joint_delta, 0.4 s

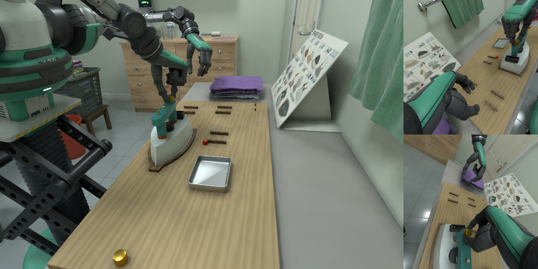R joints 148 15 -140 113 -29 14 157, 444 48 155, 1 3 -100, 40 92 3, 8, tips 15 29 124, 16 59 126, 7 45 63, -10 43 56, -22 42 51. L joints 129 92 -119 113 110 -57 -9, 452 312 155, -13 -23 -96, -87 49 0, 36, tips 15 -21 125, 24 -73 126, 7 -72 126, -10 -40 66, -21 -39 59. Torso joints 218. Base. Camera 669 -532 364, -21 85 -48, 98 21 -4

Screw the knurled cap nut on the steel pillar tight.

R393575588444467624349503t500497500i500503500r500499500l500500500 L499497499498501502500501t500500500i500500500m500500500r500500500l500500500 B500500500
